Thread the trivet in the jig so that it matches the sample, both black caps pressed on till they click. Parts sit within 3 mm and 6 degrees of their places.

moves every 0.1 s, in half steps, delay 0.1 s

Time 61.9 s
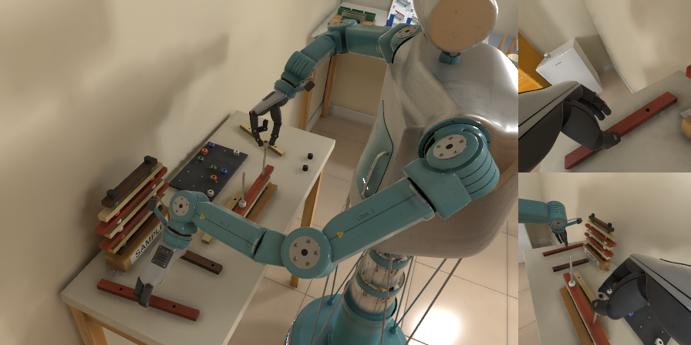C539 R516671488509587451401500483007t516530624i516560626m507544567e575631578 L452708393477597507530500595033t515477624i521429626m504429625e535654379

R500570500
R500580500
R500582500
R500578500e505528488
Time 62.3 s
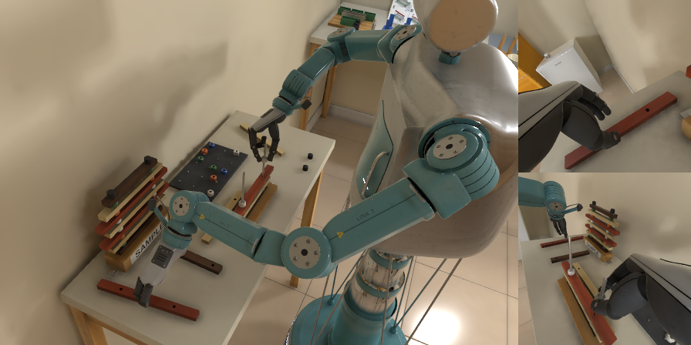C539 R516686488509586451401500483007t516530624i516560626m507544567e577637577 L452708393477597507530500595033t515477624i521429626m504429625e535654379

R500566500t500502500i500498500e501522489
R500544500t501500500i500500501
R500524500t500499500i500501500
R500508500t500498500i500501499
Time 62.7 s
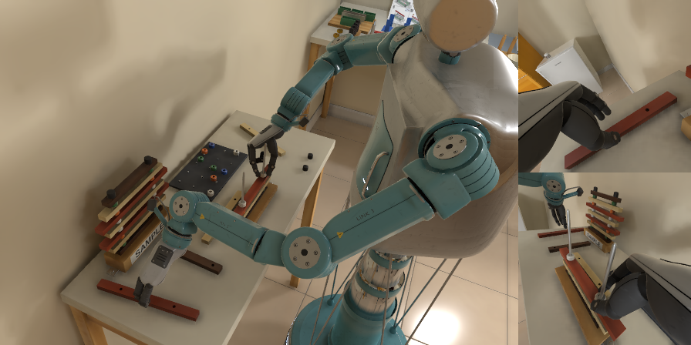C539 R516698488509586451401500483008t516529625i515561626m507544567e578642574 L452708393477597507530500595033t515477624i521429626m504429625e535654379

Rt500498500i500502499
Rt500497500i500504500
R500494506t500496500i500506500m500500501
R497486519t500494500i500509500m500499503
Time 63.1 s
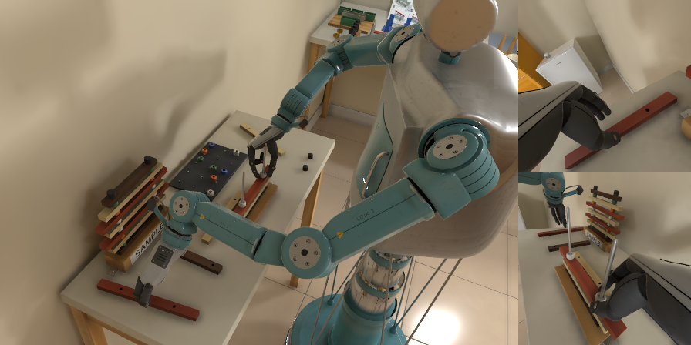C539 R516699488509587451401500483012t516527625i516563626m507544567e578643574 L452708393477597507530500595033t515477624i521429626m504429625e535654379

R493480539502498501500t500496500m500498504
R495478559509492502500m500499504
R497486577515486502500m499501504
R500500589520480505500
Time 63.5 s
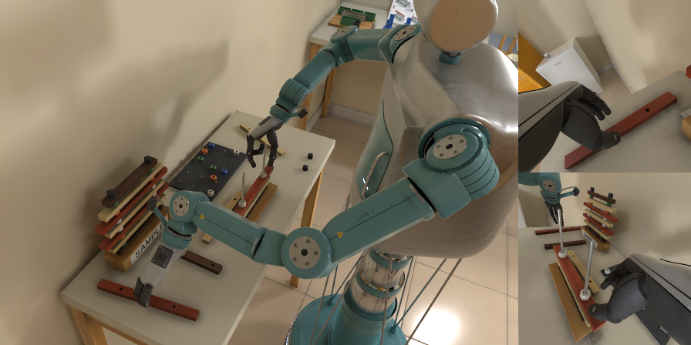C539 R515695497509589455402500480020t516522625i516571625m507543572e580637578 L452708393477597507530500595033t515477624i521429626m504429625e535654379

R504514596524474506500
R503520600525472508500m500500501
R504524602523472511500
R504526604523472511500
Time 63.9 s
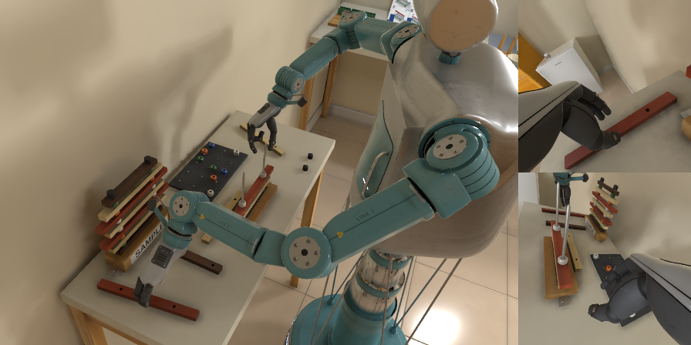C539 R516698518511595472407500463021t515522625i516572625m506544574e585627583 L452708393477597507530500595033t515477624i521429626m504429625e535654379

R504528604521472511500
R502530605521472511500
R504530602519472512500
R505528600520472513500
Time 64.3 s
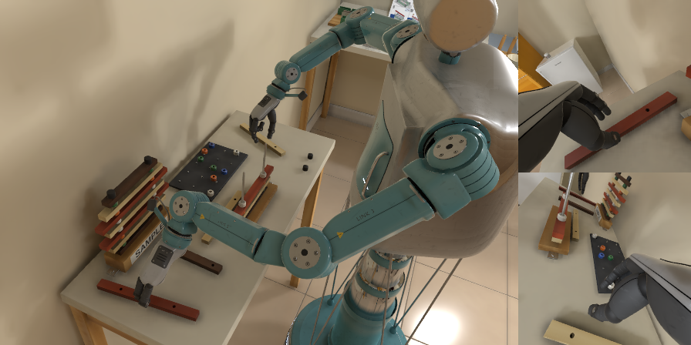C539 R517704541508599488416500445021t515522625i516572625m506543574e591624585 L452708393477597507530500595033t515477624i521429626m504429625e535654379

R505522585516476513500
R503516561513482509500
R501510537508488506500
hold
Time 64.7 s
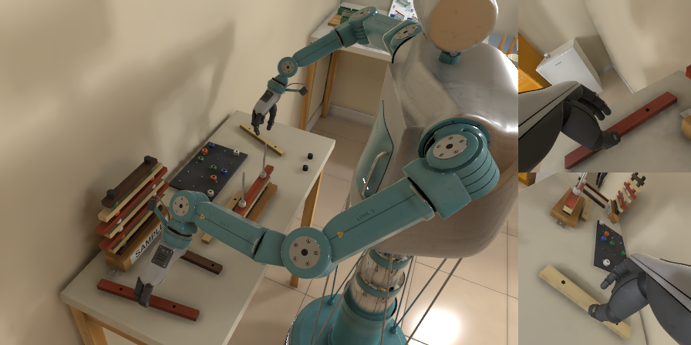C539 R518708558500600499426500433021t515522625i516572625m506543574e594624586 L452708393477597507530500595033t515477624i521429626m504429625e535654379

hold
hold
R500512498
R497522497
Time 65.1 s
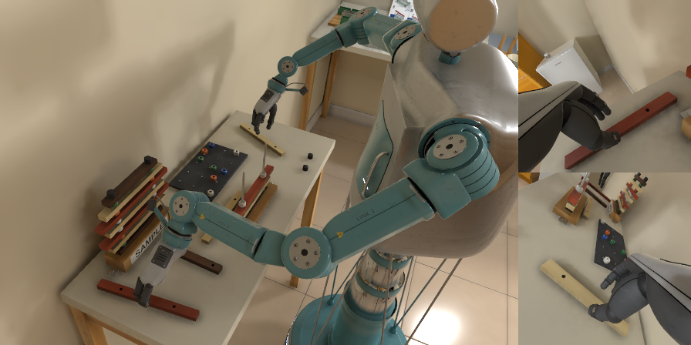C539 R518709558500600500426500432021t515522625i516572625m506543574e594624586 L452708393477597507530500595033t515477624i521429626m504429625e535654379

R497532495
R497534497t500503500i500497500
R500530498t500506500i500492500e486508495
R500520500i500490500e489504497
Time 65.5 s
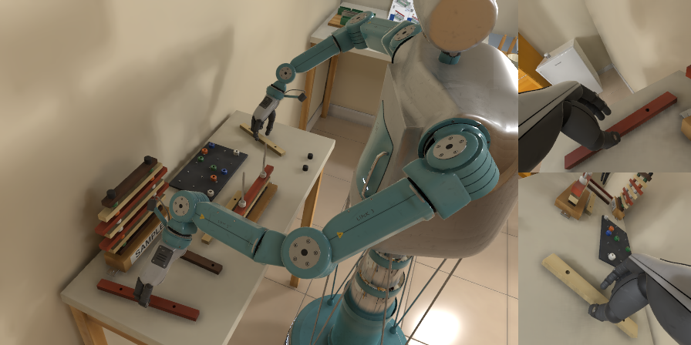C539 R517715557500600500426500432019t516523625i516570626m506543574e592628585 L452708393477597507530500595033t515477624i521429626m504429625e535654379

R500510500t499505500i499495500
Rt500505500i500496500
Rt500502500i500499500
Rt500507498i501491498m500500499
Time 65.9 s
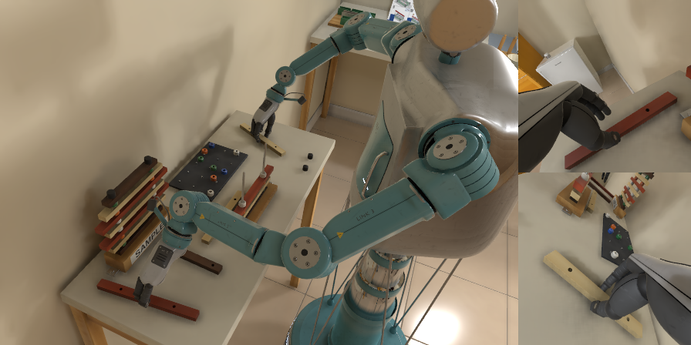C539 R517717557500600500426500433010t515529625i515564626m506543574e591628584 L452708393477597507530500595033t515477624i521429626m504429625e535654379

Rt501514495i502484494m500500497
Rt501516494i503482493
Rt502515495i503485494m500500497
R500496500t502520494i503482494m500500497
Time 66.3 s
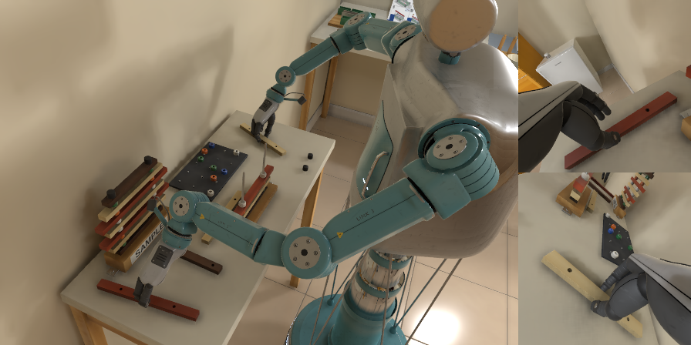C539 R517717557500600500426500432008t515529624i516560625m506544572e591628584 L452708393477597507530500595033t515477624i521429626m504429625e535654379

R500484500t502521493i503481493m500500497
R498466499502502500500m500500497
R496450485500508500500t502520494m500500497
R493440467500514500500
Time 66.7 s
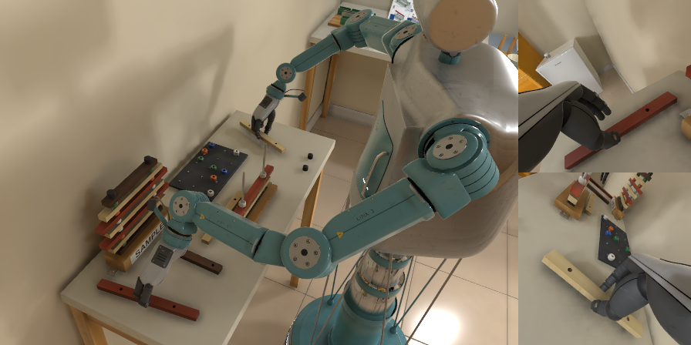C539 R517713557500600501425501433008t515530624i516561625m506544568e591626585 L452708393477597507530500595033t515477624i521429626m504429625e535654379

R488440447500524500500t502519494i503482493m500500497
R484442432500530500500t502517495i503483494m500500497
R482442422500534500500t502516495i503484494
R479440419500538500500i503484495m500501498
